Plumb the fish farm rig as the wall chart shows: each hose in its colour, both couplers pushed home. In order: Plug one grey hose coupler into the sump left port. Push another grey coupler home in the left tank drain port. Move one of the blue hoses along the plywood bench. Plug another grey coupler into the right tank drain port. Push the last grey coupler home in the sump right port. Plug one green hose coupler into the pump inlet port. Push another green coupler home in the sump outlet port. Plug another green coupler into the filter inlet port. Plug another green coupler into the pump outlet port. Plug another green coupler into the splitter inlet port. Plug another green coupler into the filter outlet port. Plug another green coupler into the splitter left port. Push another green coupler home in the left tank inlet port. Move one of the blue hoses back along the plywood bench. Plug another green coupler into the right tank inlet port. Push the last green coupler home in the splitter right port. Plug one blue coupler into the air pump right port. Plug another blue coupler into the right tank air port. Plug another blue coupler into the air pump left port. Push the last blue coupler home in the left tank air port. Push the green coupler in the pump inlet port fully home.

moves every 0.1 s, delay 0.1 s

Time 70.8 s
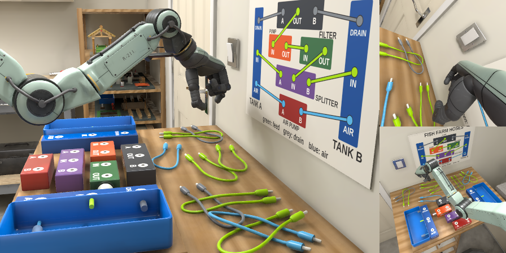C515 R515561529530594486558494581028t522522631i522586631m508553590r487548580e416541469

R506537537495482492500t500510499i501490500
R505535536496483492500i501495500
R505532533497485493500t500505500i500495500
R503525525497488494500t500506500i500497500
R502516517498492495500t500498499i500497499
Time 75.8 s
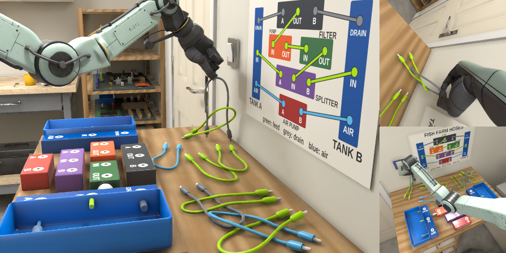C515 R517537549559574467526521594000t522547630i525564632m508555575r486552567e421521489

R494450498491501496500
R494452498491500496500
R495459498492500497500
R495465498494501497500
R496474499495501498500t504525483i505477483
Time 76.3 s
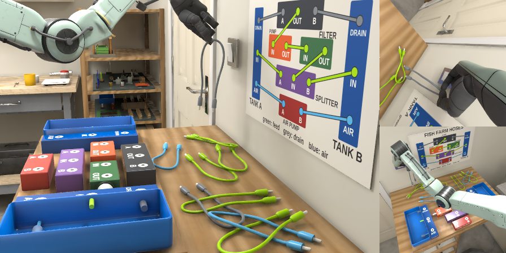C515 R514511547564563456528534590000t522547630i525564632m508555575r486552567e422509497

R497482499496500499500t503521486i504480486m500500499r500501499
R499490499498500499500t502517489i503484489
Rt501514492i502487492
Rt501514492
Rm500500501r500500501
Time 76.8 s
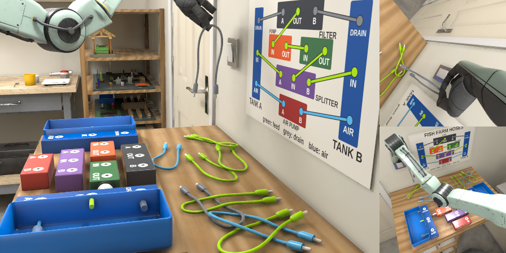C515 R513504547565560453529537588000t524547630i527564632m508555574r486553566e422506498

hold
Rr500499501
hold
hold
hold
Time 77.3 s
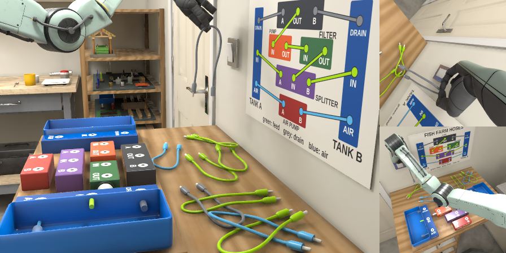C515 R513504547565560453529537588000t524547630i528564632m508555575r486552567e422506498

hold
hold
hold
hold
hold
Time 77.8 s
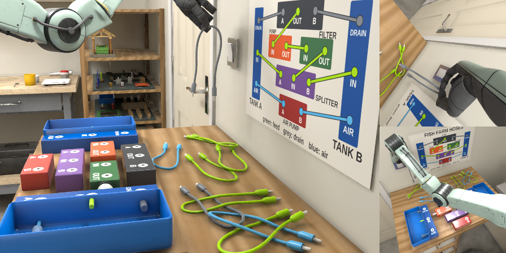C515 R513504547565560453529537588000t524547630i528564632m508555575r486552567e422506498

hold
hold
hold
hold
R494505505502499501500
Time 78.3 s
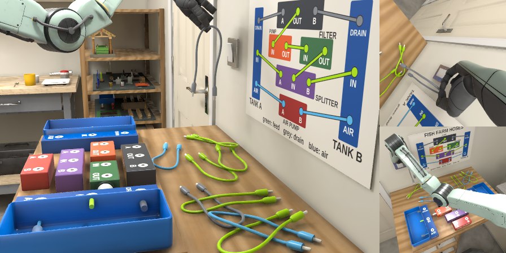C515 R513504547565560453529537588000t524547630i528564632m508555575r486552567e422506498

R486511510504498503500
R479517515506496504500
R475521520508495504500
R470525523509495505500
R467527525510494507500
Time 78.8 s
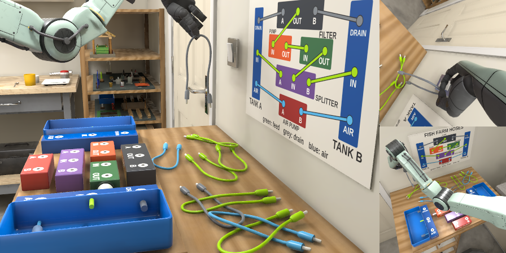C515 R503513555564568465521528593000t524547630i528564632m508555575r486552567e416516498

R467529525510494507500t500515491i500486491
R467529525510494507500t500518489i500484489
R466528525511494507500t501520487i502481487
R466526525511494507500t503522485i504479485
R467522524511493507500t504524483i505477483
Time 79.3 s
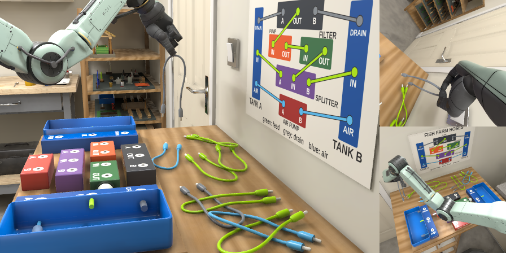C515 R486528569558580484509513599000t522547630i525564632m508555575r486552567e409526496

R473517521511494507500t504526481i505476481
R490513506508496505500
R507511489504498502500
R517511479
R520512476t504523485i505479485
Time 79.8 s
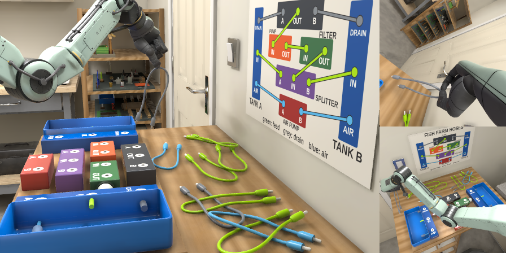C515 R477539575551586502500498600000t522547630i525564632m508555575r486552567e406536489

R521512475t503519488i504482488m500500498r500501498
R521514474t502515491i503486491
R524516471t502514492i503487492m500500499r500501499
R527519467m500500501r500500501
R527525467m500500502
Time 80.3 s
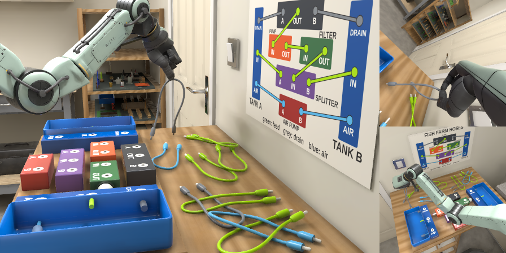C515 R488545562551586502500497600000t522547630i525564632m508555573r486553566e409539481

R525529469
R522533472
R520536475500500500500
R518540478
R515542482t502515491i503486491
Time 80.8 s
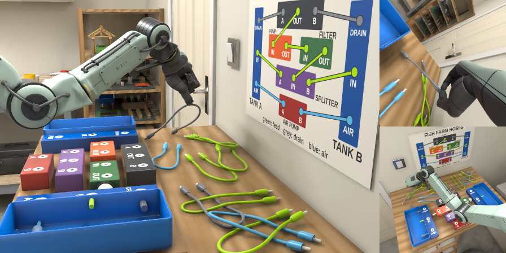C515 R502565544550587502499498600000t522547630i525564632m508555575r486552567e411546468

R511543486r500499501
R508541489t503518489i504484489
R506534493t503520487i504481487
R503527496t503522485i505479485
R501520498t504524483i505477483
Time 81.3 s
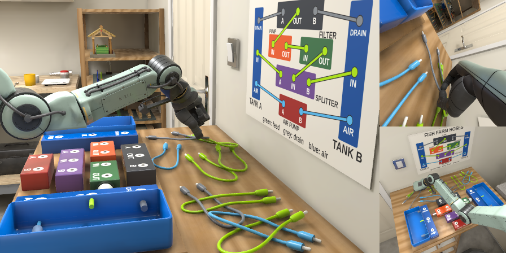C515 R508586537550587502499498600000t522547630i525564632m508555575r486552568e410549463

R500515499t504524484i505478484
R500508499t503520487i504481487m500500499r500501498
Rt502516490i503485490m500500498
R500500500t502514492i503487492m500500499
Rr500500501
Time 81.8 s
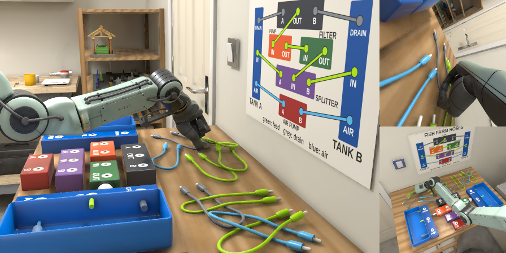C515 R508592537550586502499498600000t522547630i525564632m508555574r486552566e409549463

Rm500500501
hold
Rm500500501
hold
Rt502514492i503487492m500499501r500499500
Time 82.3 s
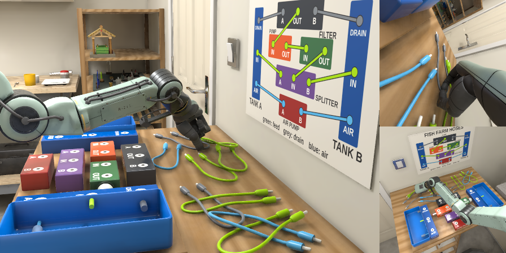C515 R508592537550586502499498600000t522547630i525564632m508554575r486552567e409549463

Rt501508494i502493494m500500502r500498503
R500499500t500499497i500503497m500500506r500496508
Rt500493498i499509498m500499512r500499509
Rt500492500i499510500m500500508r500499507
R500500500t500493501i499507501m500500503r500499505
Rt500497500m500500503
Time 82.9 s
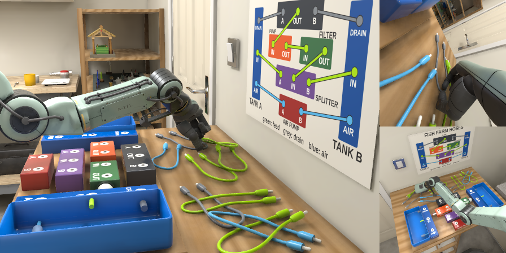C515 R508592537550586502499498600004t523540629i524573630m508554586r487549577e410549463

Rm500499504r500500502
hold
Ri500499500
R500498500
R500495500
R500491500
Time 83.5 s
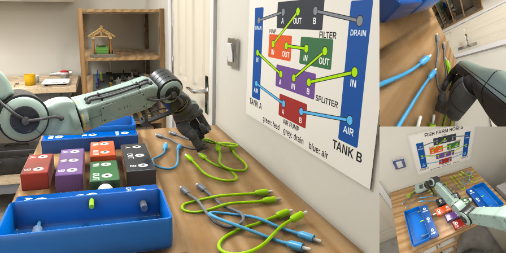C515 R508591537550586502499498600006t522538628i524574631m508553589r487548580e410549463

R500485500
R500481501501502502500
R497487503503506508500
R494495507506510513500
R489499512507514516500
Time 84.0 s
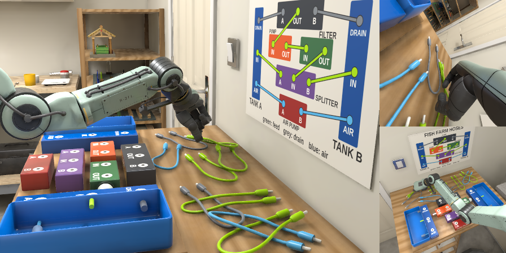C515 R507584538543590503506494600006t522538628i524574631m508553589r487548580e411547464

R485499516508515518500
R482499519509515518500
R480500520509515519500
R479500520508515519500
R480500519508516519500t500501500
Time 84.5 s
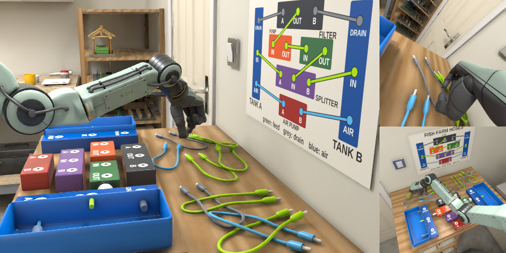C515 R496585548511599510538487591006t522538628i524574631m508553589r487548580e411546468

R480500520508516519500
R480500519508515518500
R481500518508514517500
R482501517507513516500
R487501512505510513500
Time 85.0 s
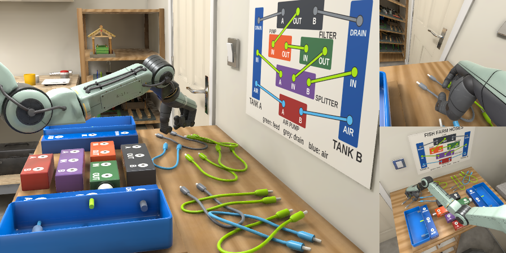C515 R483585560482595526567493574005t522539628i524574631m508553589r487548580e408547470

R491500508503506508500
R495500504502503504500
hold
hold
R500501499
